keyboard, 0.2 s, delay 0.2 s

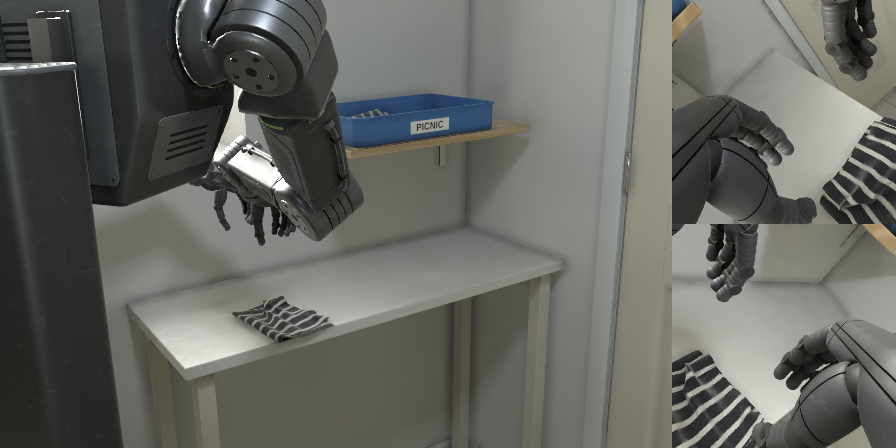R -140 408 1315, -4 99 13, 50 -9 86, 38, tips 12 14 104, 18 64 105, 3 65 105, -11 65 102, -23 66 92. L -210 409 1405, 13 99 -2, -91 11 -41, 37, tips 13 -15 104, 18 -65 105, 3 -65 105, -11 -65 102, -24 -66 92. Base. Camera 1420, -1 29 96, 100 3 0

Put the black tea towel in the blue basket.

R> f16 x1 L> f15
